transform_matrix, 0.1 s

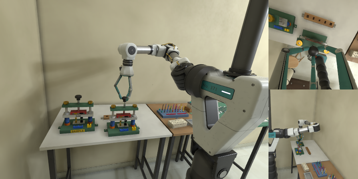R 260 -437 228, 0 0 -100, -97 24 0, 34, tips 0 -23 199, 20 12 199, -20 12 200. Base. Camera 445 305 515, -30 -91 -28, -96 28 10
matrix: -0.237 -0.972 -0.002 0.260 -0.972 0.237 -0.001 -0.437 0.002 0.001 -1.000 0.228; gripper: 0.034; thumb: 0.000 -0.023 0.199; index: 0.020 0.012 0.199; middle: -0.020 0.012 0.200
base: 0.000 0.000 0.000

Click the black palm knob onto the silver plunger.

matrix: -0.236 -0.972 -0.002 0.260 -0.972 0.236 -0.001 -0.437 0.002 0.001 -1.000 0.226; gripper: 0.019; thumb: 0.000 -0.005 0.193; index: -0.006 -0.001 0.189; middle: 0.004 -0.003 0.190
